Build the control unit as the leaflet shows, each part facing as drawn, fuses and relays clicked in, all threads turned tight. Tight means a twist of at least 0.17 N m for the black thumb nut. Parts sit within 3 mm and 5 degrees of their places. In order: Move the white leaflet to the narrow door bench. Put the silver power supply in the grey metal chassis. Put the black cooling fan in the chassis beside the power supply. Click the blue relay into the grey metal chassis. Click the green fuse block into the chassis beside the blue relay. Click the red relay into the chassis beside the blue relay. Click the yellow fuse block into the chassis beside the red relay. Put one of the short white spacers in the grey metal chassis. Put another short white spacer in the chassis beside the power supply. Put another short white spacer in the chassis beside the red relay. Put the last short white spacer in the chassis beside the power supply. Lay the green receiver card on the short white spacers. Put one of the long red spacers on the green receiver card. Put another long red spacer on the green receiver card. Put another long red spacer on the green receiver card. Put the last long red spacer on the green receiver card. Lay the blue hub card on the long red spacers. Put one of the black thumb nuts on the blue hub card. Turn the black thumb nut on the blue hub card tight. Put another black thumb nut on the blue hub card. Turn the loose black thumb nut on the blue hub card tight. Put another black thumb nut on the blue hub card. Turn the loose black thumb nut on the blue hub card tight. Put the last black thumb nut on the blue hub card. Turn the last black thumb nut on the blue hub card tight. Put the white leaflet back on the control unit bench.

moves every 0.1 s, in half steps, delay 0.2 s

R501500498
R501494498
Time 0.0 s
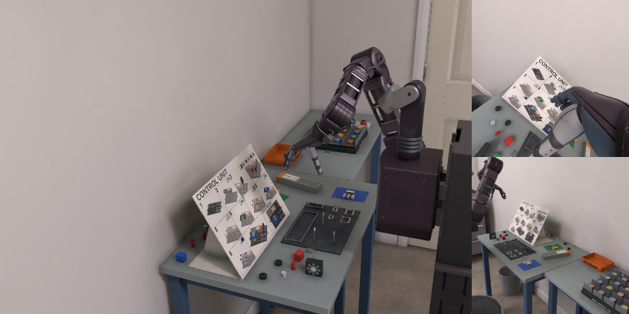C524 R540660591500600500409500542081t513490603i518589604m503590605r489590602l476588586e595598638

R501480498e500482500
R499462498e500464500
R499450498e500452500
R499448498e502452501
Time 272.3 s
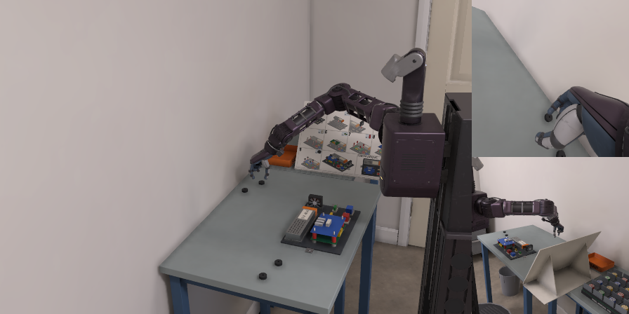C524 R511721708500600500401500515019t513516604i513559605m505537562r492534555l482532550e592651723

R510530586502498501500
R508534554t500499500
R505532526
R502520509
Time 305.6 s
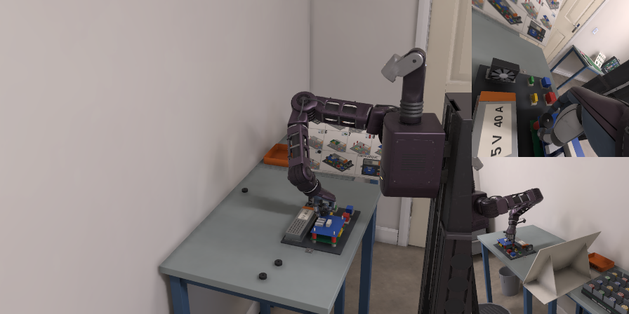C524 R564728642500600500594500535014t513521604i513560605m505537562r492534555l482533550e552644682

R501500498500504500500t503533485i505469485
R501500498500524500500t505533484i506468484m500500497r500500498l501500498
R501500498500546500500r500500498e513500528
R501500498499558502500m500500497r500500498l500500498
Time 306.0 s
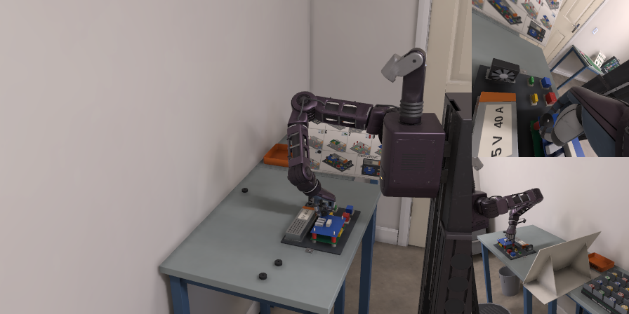C524 R564728642500600500594500534009t512524604i513555604m505537560r492534553l482533548e552644682

R501500496499560502500t508533484r500500498l500500498
R501500496500552500500
R501500496500542500500t510533484m500500498r500500498l500501498
R501500496500528500500e517512529
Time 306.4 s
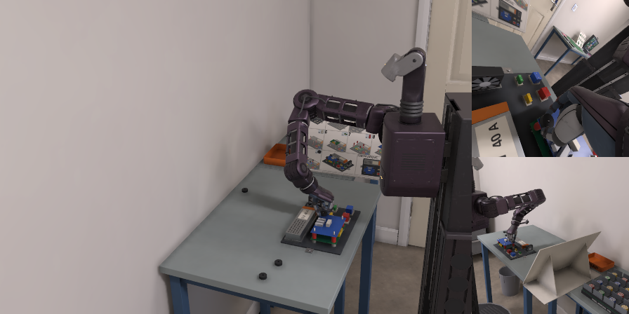C524 R564728643500600500600500500008t508525604i515554605m505537556r492534551l482533546e556645689

R501500496499516502500t512534483m500500498r500501498
R501500496499510502500
R501500496499508502500
R501502496500510500500t511534483m500501499r500501499l500501499
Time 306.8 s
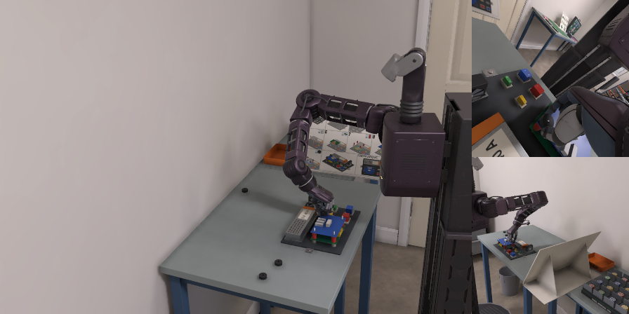C524 R564728643500600500598500479008t509525604i515554605m505537554r492534549l482534544e559647694

R501502496500510500500
R501500498500510500500e508512510
R501500498500508500500e508512510
R501500498500508500500e508512510
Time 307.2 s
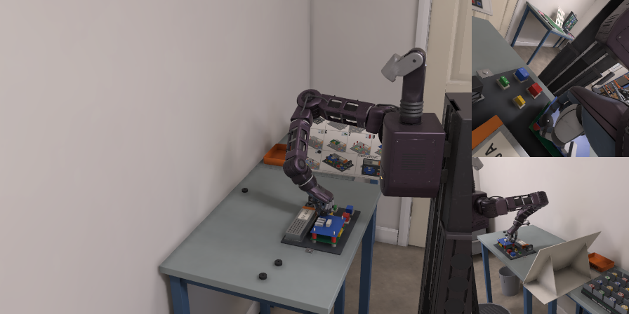C524 R564728642500600500596500473009t511524604i515554605m505538553r492535547l482535543e560647696

R501500498499508502500t511535482r499501500e508512510
R501500498499510502500e509512513
R501500498500510500500
R501502496500510500500
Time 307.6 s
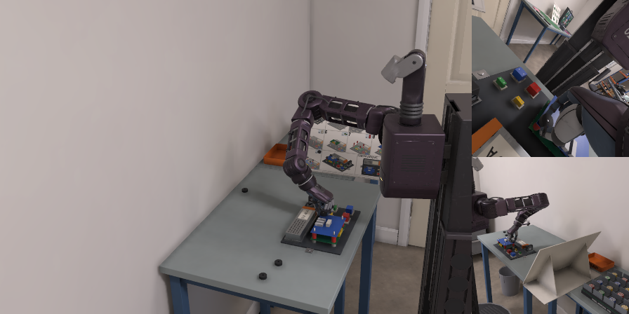C524 R564728642500600500595500468009t511524604i515554605m505538553r492535547l482535543e561649698

R499500496500510500500t505532484i505470485
R499500496500510500500
R499500496499508502500
R500500494499508502500
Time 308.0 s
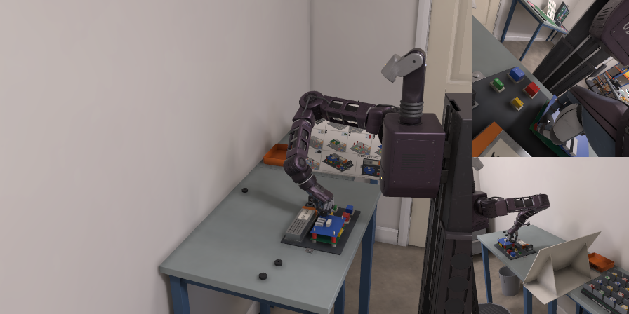C524 R564728643500600500593500462008t517525604i514554604m505538553r491536547l482535543e562650700

R499500496500510500500
R497500495500510500500t501532484i506471486
R497500495502510501500
R499500496501510502500
